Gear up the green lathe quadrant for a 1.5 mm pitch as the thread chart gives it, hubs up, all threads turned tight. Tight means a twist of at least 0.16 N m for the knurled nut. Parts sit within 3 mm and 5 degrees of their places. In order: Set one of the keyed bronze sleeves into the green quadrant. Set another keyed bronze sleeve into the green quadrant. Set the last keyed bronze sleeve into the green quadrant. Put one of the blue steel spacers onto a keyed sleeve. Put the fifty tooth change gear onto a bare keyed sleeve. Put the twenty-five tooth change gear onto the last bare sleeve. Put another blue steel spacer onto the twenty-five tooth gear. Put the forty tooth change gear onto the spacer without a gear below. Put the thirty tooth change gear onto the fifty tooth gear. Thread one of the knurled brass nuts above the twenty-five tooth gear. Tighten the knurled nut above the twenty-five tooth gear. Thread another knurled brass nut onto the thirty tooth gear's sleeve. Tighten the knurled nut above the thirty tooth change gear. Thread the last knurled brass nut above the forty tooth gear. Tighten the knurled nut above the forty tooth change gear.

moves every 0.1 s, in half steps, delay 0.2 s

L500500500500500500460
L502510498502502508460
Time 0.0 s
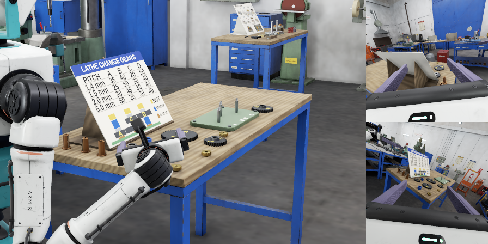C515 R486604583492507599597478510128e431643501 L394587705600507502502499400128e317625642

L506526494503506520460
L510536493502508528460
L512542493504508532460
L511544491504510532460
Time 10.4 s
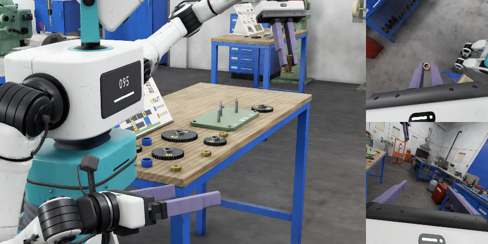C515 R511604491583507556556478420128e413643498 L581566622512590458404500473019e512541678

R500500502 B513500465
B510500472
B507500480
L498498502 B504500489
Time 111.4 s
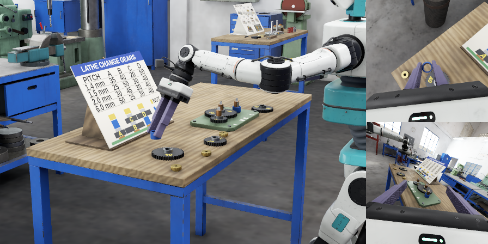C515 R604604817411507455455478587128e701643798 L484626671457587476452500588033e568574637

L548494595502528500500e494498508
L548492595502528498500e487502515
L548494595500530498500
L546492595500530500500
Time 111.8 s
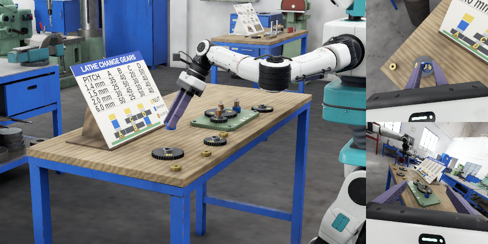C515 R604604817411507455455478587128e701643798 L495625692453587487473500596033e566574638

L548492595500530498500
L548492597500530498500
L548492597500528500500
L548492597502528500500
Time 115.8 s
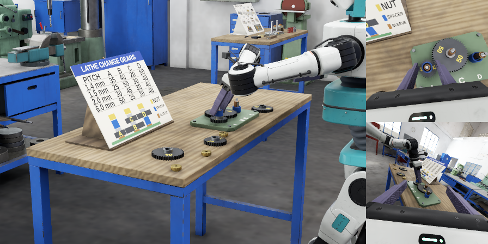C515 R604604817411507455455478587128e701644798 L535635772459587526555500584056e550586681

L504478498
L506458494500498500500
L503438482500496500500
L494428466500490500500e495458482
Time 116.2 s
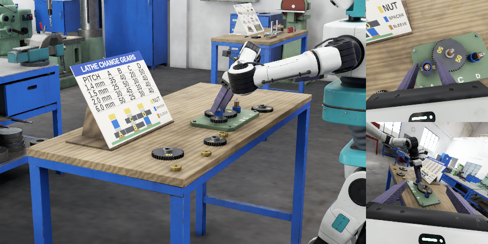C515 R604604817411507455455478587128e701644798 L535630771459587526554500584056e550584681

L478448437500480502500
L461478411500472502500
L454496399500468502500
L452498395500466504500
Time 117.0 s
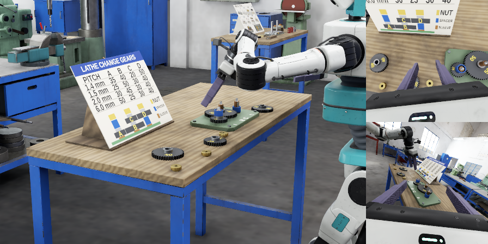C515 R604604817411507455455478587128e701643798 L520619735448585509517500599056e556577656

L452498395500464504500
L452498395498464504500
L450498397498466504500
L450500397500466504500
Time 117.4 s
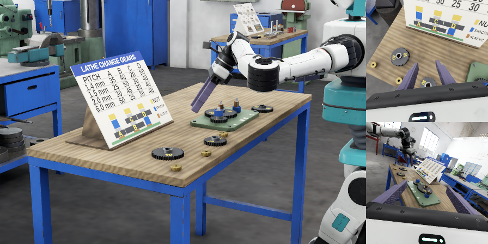C515 R604604817411507455455478587128e701643798 L510618712446584495490500600056e562575644

L452506397500466504500e526488468
L454514403498468504500e522490473
L459534423498476502500e515498483
L465554448500484502500
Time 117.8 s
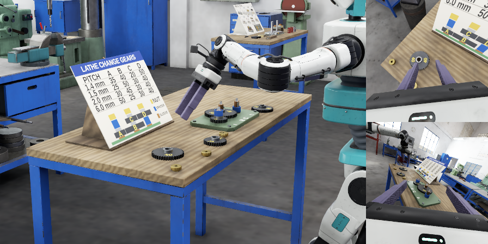C515 R604604817411507455455478587128e701643798 L499620690447582481466500594056e568573636

L478554471
L489542487
L494522498
hold
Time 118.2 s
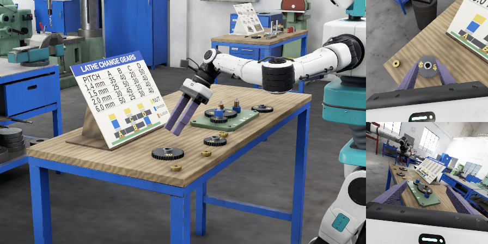C515 R604604817411507455455478587128e701643798 L494631682448582477459500591056e570575635

hold
hold
hold
L492518496
L485534491
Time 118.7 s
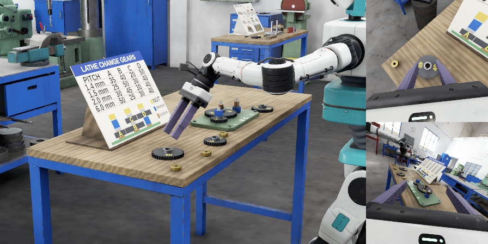C515 R604604817411507455455478587128e701643798 L493631682447582477459500591056e570575635

L484540493
L488536495
L492532496
L496528498
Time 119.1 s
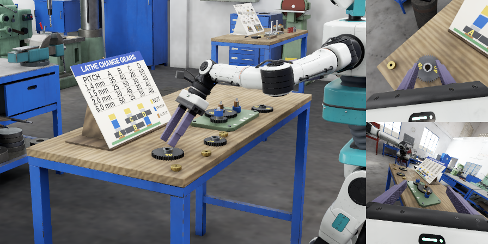C515 R604604817411507455455478587128e701643798 L490639681448582477459500591056e569577636

L498516498
hold
hold
L502500502500500500460
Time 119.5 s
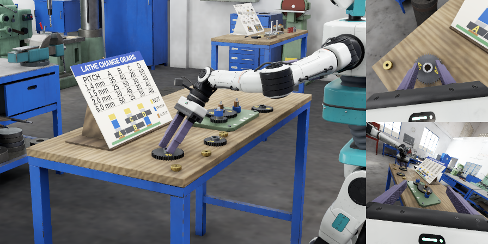C515 R604604817411507455455478587128e701643798 L490643680447582477459500591056e569578636

L500500502500500500460
L500500500500500500460
hold
L500500500500500500461
hold
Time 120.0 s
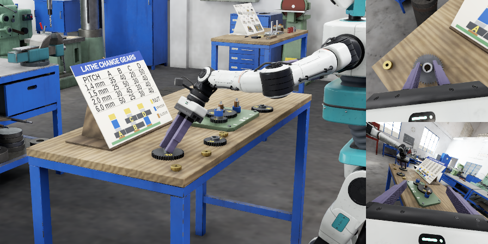C515 R604604817411507455455478587128e701643798 L490643681447582477459500591032e569578636

L500498500
L500482500
L500462500
L498432500
L500418502
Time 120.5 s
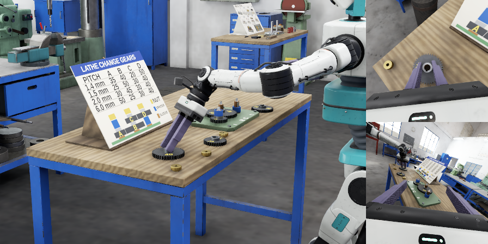C515 R604604817411507455455478587128e701643798 L490640680448582477459500591032e569577636

L500428502
L500450500
L500474498
L502488500
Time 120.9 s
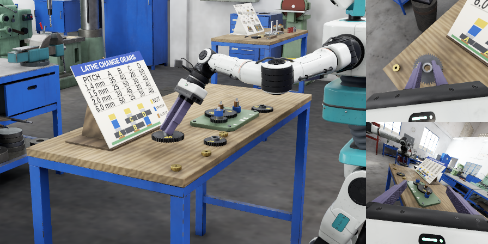C515 R604604817411507455455478587128e701643798 L490627680448582477459500591032e569575635

hold
hold
L509494519500504500500
L520492539500510500500
L532490564500518502500
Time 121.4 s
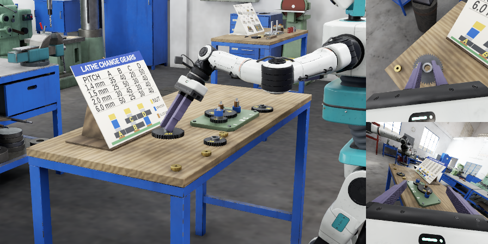C515 R604604817411507455455478587128e701643798 L490626681448582477459500591032e569574636

L541488581500522502500e487498513
L546490593500526500500
L548488595500526500500
L550490597500526500500
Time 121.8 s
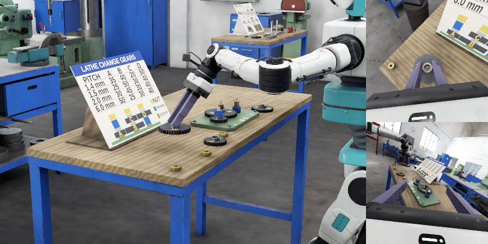C515 R604604817411507455455478587128e701643798 L497624695444582484473500596032e566575639

L548488595500528500500
L548488597500528500500
L550488595502528500500
L550488597502528500500e473504550
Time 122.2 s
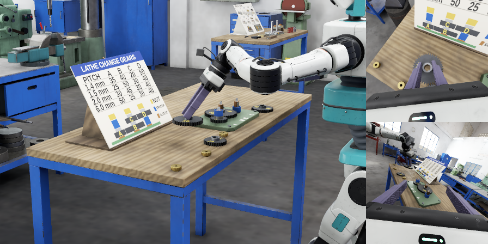C515 R604604817411507455455478587128e701643798 L508623716443582496493500600032e560578648

L550488595500526500500e470502556
L550488597500526500500e472506562
L550490597500528500500e476508565
L550488595502528500500e480504569
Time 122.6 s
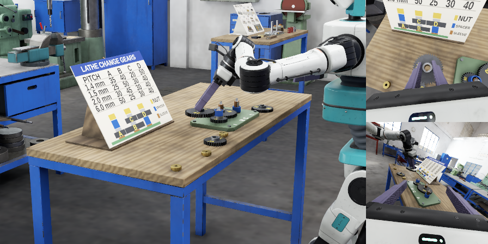C515 R604604817411507455455478587128e701643798 L518621738443582508514500599032e554579660

L550490595502528500500e482502569
L548488597502528502500e484498569
L550488597500528502500
L550486595500526500500
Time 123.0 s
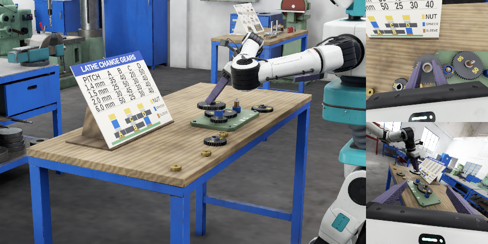C515 R604604817411507455455478587128e701643798 L529620759446582520534500594032e550580676

L550488595502526500500
L550488595502528500500
L550488595502528500500
L550488595502528500500
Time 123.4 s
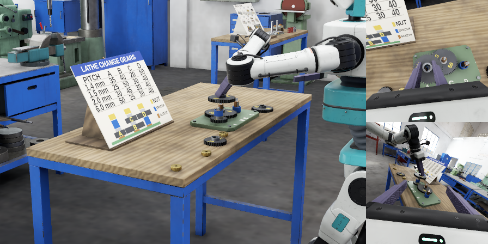C515 R604604817411507455455478587128e701643798 L540618780451582530553500585032e549580693

L550488593500528500500
L547492587500526500500
L539502575502522500500
L525520544
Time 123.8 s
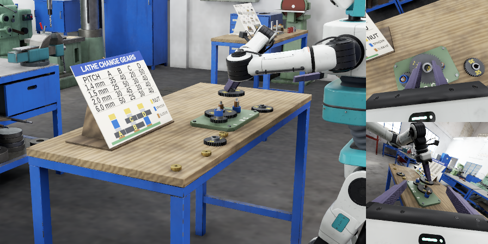C515 R604604817411507455455478587128e701643798 L551617801459583539569500572032e551579709

L509536515502504502500
L502536500
L500528496
L502512498
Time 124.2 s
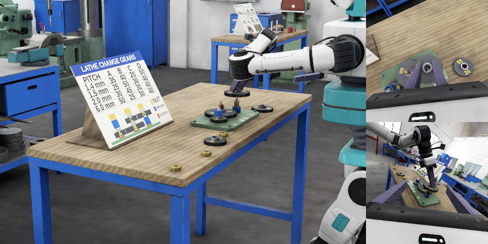C515 R604604817411507455455478587128e701643798 L555624810462582543575500566032e553582712

L500502498
hold
hold
L502498500
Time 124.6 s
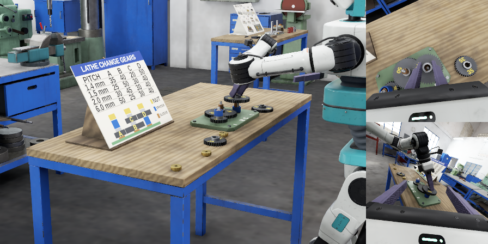C515 R604604817411507455455478587128e701643798 L555626809462582543575500566032e553583712

L502502502502500500500
L502506502
L502508500
L502504498
hold
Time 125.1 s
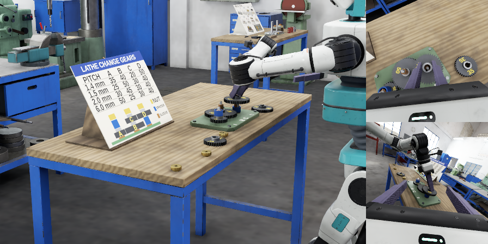C515 R604604817411507455455478587128e701643798 L555628810462582543575499566032e553585712

hold
hold
hold
L500506500
L500514500
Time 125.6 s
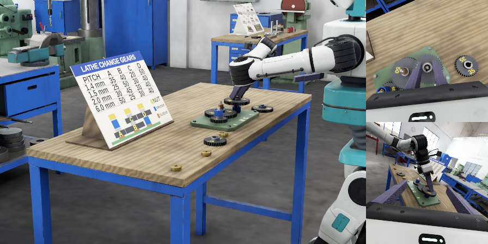C515 R604604817411507455455478587128e701643798 L555629810462582543575499566032e553585712

L502516498
L502510498
hold
hold
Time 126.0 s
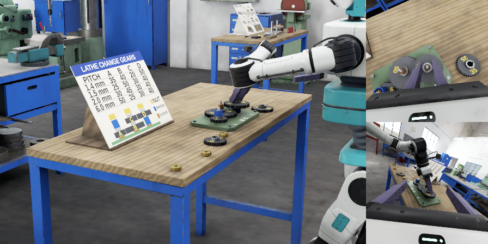C515 R604604817411507455455478587128e701643798 L555632810462582543575499566032e554587711

hold
L500500500
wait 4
L500500500500500498524
hold
hold
hold
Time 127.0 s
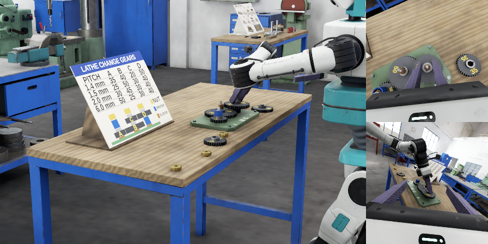C515 R604604817411507455455478587128e701643798 L555632810462582543575499566032e554587711

hold
hold
L500498498
L504480496
L507460490
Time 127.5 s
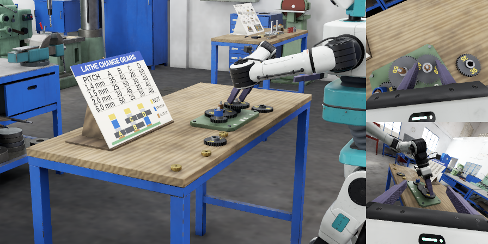C515 R604604817411507455455478587128e701643798 L555632810463582543575499566056e554587711

L504444474500496500500
L497442454498492500500e486466475
L487460425498484498500e483472453
L478484402498478496500e486494435
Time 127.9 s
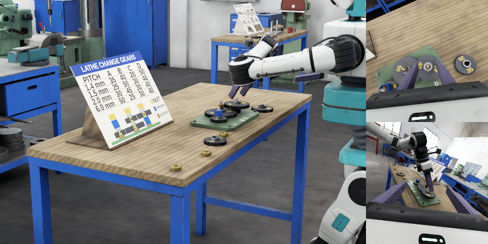C515 R604604817411507455455478587128e701643798 L556623806462582543573499568056e552581708

L473496392496476494500e489502425
L473500390496474494500e493498423
L473500390496474496500
L473502390496474496500
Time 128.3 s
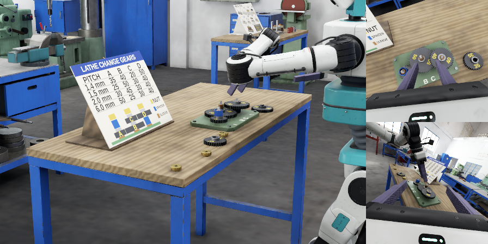C515 R604604817411507455455478587128e701643798 L551619785458584535562498579056e549580692

L473502388494474496500
L473500388494474496500
L473500390496472496500
L473500390496472494500
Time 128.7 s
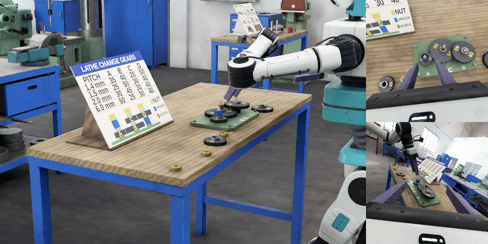C515 R604604817411507455455478586128e701643798 L545619761455586525546498589056e550580673

L473500390496474494500
L475500390496476496500
L475508392494476496500
L472518398496476496500
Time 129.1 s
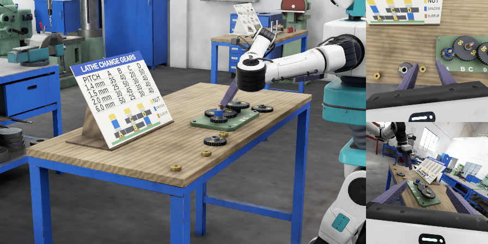C515 R604604817411507455455478587128e701643798 L539619736454588515527498596056e557577652

L475536424496480498500
L479552453498488498500
L483554477498494498500
L489542491
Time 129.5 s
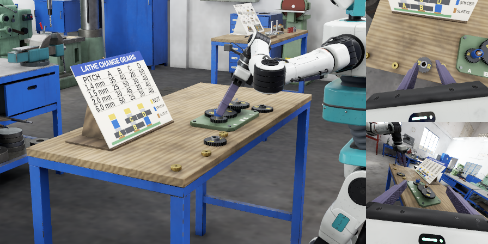C515 R604604817411507455455478586128e701643798 L534624717455589506512500599056e566576639

L496522500
hold
L500500500
hold
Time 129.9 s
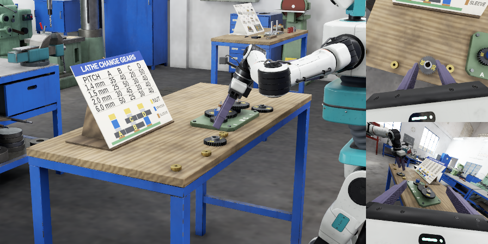C515 R604604817411507455455478587128e701643798 L532632715455589504510500599056e567578638

L498504500
L494518502
L488532501e500502500
L488538501
L490536499
